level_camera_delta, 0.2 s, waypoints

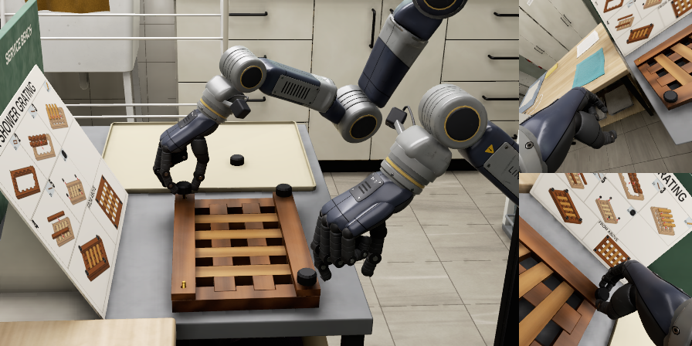R -128 605 1304, 0 100 0, -97 0 -25, 22, tips 16 27 124, 24 64 125, 6 64 125, -10 43 56, -22 42 51. L 122 523 878, 0 100 0, 98 0 22, 25, tips 14 -19 125, 15 -75 126, 7 -44 74, -10 -40 66, -21 -39 60. Base. Camera 1545, 1 41 91, 100 -2 0

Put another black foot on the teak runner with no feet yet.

R500505500500499499486t500512497i499496499m500494498r500499500l501499501 L500500500500501500499t500499500i500500500m500500500r500500500l501500500 B501500500
